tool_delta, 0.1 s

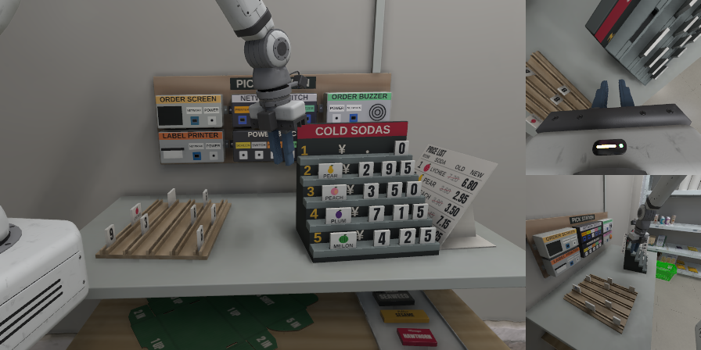R 42 148 739, 14 97 17, 78 0 -63, 19. Camera 337, 0 24 97, 100 1 0

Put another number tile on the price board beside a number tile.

R467458520504498483500
